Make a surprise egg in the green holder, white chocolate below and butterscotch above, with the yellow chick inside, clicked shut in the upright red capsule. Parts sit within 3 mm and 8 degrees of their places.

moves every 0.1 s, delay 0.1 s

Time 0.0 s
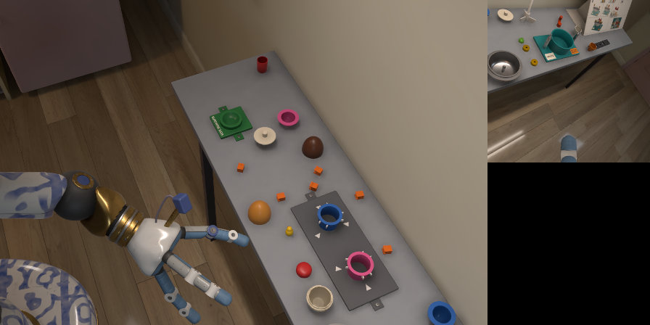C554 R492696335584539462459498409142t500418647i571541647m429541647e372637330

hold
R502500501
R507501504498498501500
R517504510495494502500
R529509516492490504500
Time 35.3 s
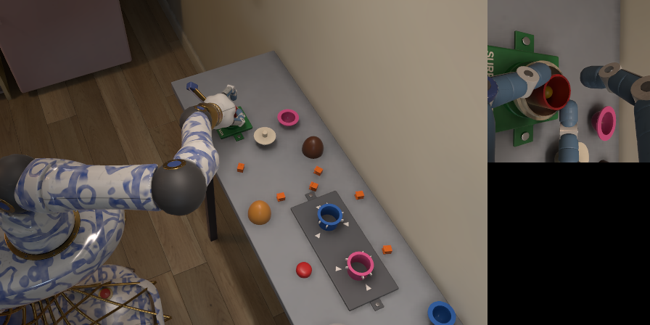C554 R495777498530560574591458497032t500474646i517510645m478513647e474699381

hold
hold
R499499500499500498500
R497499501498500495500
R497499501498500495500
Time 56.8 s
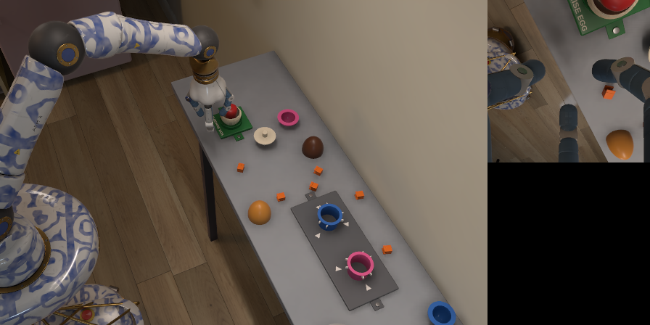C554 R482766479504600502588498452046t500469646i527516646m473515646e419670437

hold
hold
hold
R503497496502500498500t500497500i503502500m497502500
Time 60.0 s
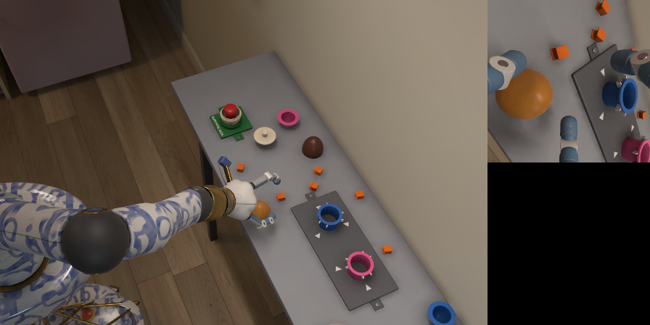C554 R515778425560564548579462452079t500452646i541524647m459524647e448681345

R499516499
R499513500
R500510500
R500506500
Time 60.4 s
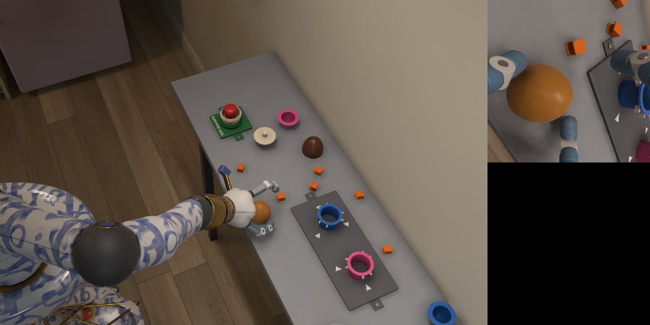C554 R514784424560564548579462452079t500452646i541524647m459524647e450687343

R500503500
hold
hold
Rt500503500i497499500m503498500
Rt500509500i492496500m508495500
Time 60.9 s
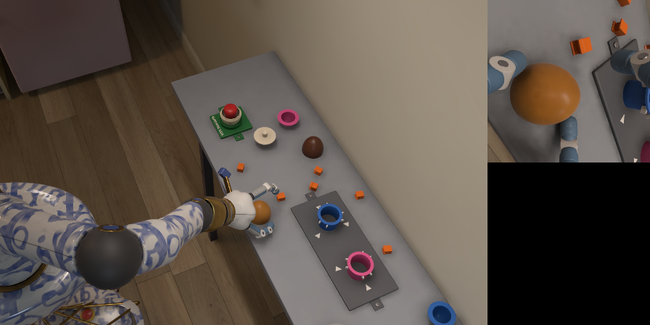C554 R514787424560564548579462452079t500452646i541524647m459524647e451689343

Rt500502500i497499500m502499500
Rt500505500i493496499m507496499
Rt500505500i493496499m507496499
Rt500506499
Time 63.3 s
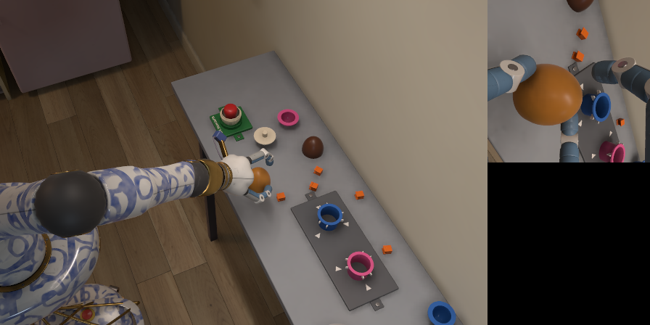C554 R512760434558564550581462455056t500461646i526516645m467520646e441666353

R487487549500498500500e501489536
R487492550501498500500e503495536
R487496549501498501500e503497538
R486498550500498501500e502499539
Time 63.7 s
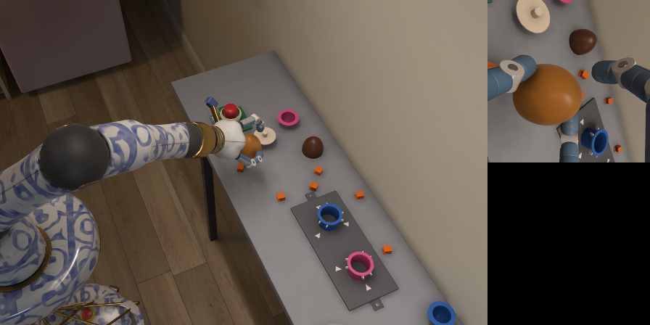C554 R508756452556565552582463457056t500461646i526516645m467520646e441660369

R487499549500498500500e502501539
R487501548500498500500e501503539
R487503547500498500500
R487504546500498500500
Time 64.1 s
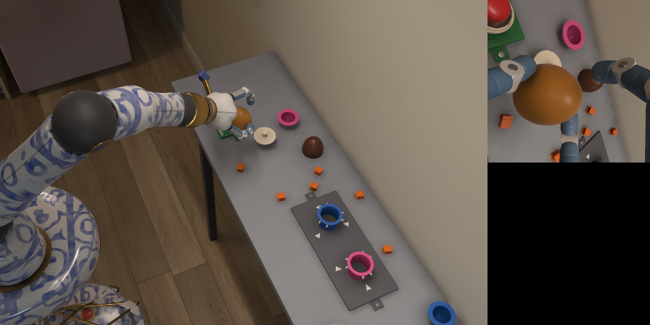C554 R502755475554565554584464459056t500461646i526516645m467520646e441661385

R488506544500498500500
R489510540501498501500
R490514535501498501500
R494515523
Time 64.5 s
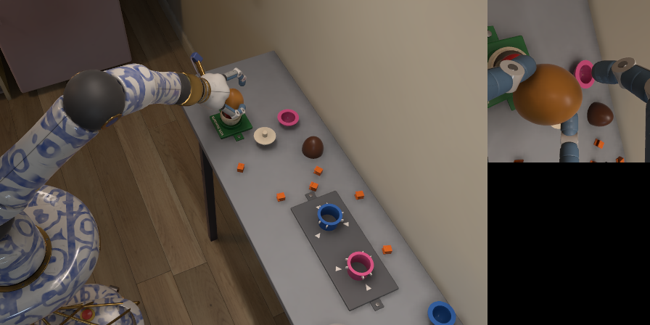C554 R497759493552565555585465461056t500461646i526516645m467520646e442665400

R497515512500499500500
R499509504
hold
hold
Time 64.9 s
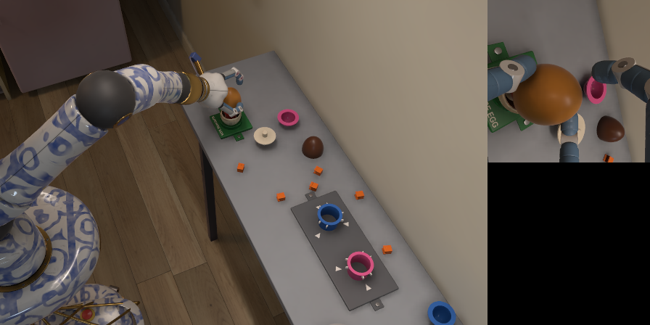C554 R496764499551565556586465462056t500461646i526516645m467520646e445670405

hold
R501507499
R501515499500500499500
R501520499
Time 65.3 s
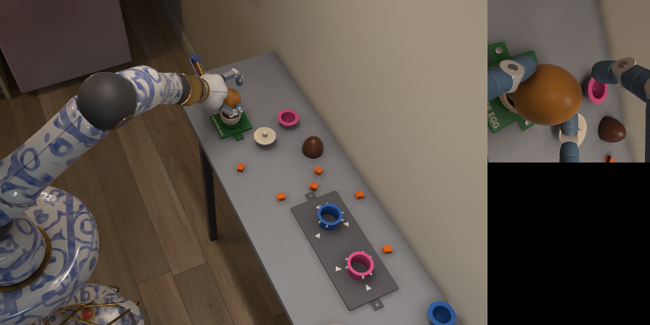C554 R496766498551565556586465462056t500461646i526516645m467520646e445671405

R500520500
R500516500
R500511500
R500507500
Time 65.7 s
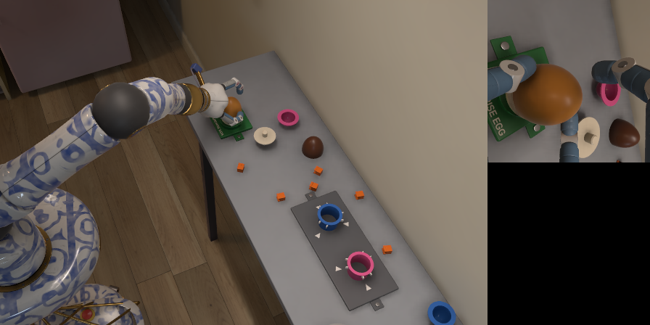C554 R496773498552565556586464463056t500461646i526516645m467520646e450677406

R500506500
hold
R500501499
hold
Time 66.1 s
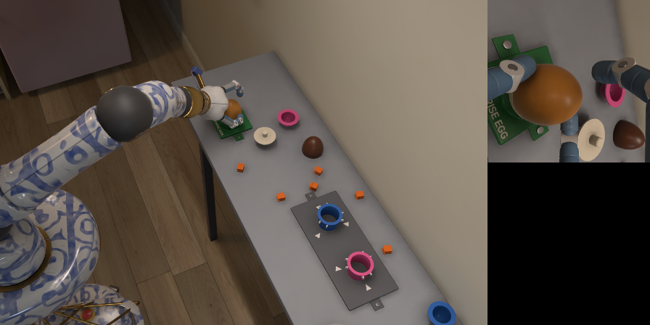C554 R496776498552565556586464463056t500460646i526516645m467520646e451679406

hold
Rt500504499m504494499
R500501500t500501500m501498500
Rt500499500i501500500m499500500
R500499500t500499500i501501500m498501500
R500497500t500498500i502501500
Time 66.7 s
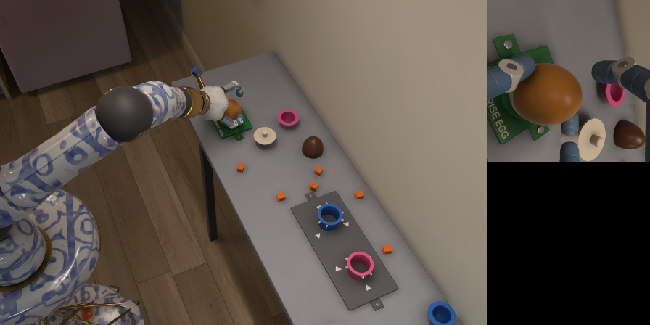C554 R496776498552565556585464462057t500459647i526515645m467520646e451679406

R500495500t500498500i503502500m497501500
R500490500t500495500i507504501m495502500e498494496
R500484500t500494500i512507501m494503500e495489496
R500475499t500496500
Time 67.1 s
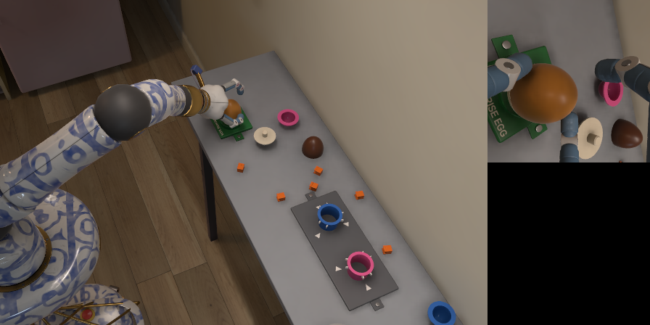C554 R496774498552565556586464462064t500456647i530518645m464522646e450678405

R498469498i507504501m497501500
R493466493i504502501
R488467487
R484470482
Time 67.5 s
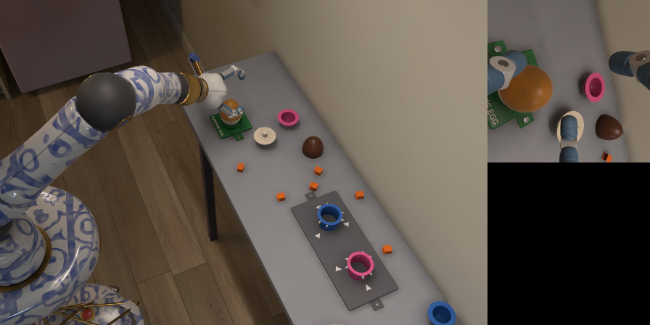C554 R495762497552565556585464462078t500452647i540523646m460523646e444668403

R482474481
R484481484
R489488489
R495494494
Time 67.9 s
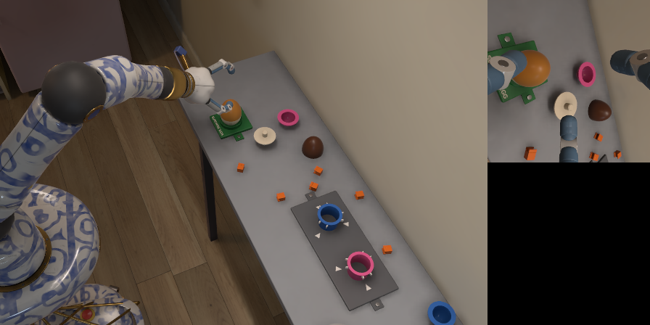C554 R488751490552564556585464462079t500452647i541524647m459523646e435657397

hold
hold
hold
hold
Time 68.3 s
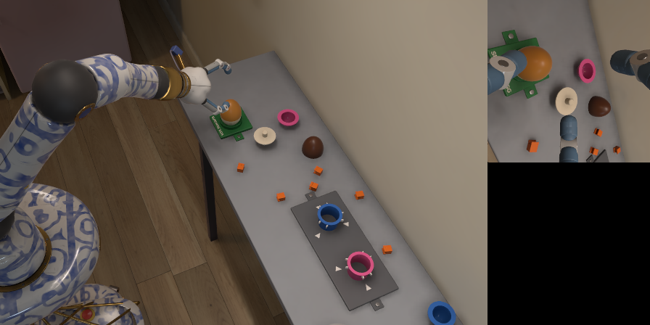C554 R486749488552565556585464462079t500452647i541524647m459523646e433655396

hold
hold
hold
hold
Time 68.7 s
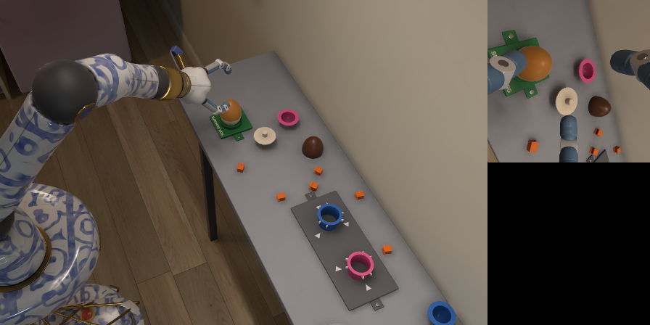C554 R486749488552565556585464462079t500452647i541524647m459523646e433655396

hold
hold
hold
hold
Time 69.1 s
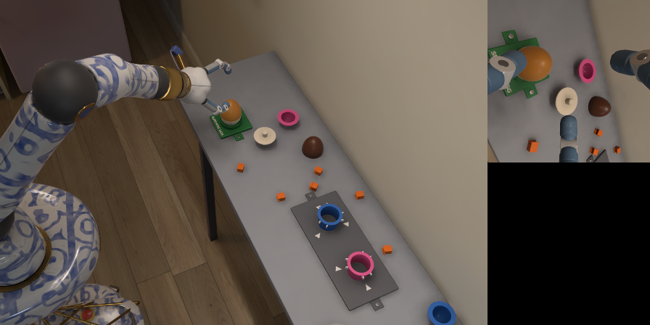C554 R487749488552565556585464462079t500452647i541524647m459523646e433655396

done
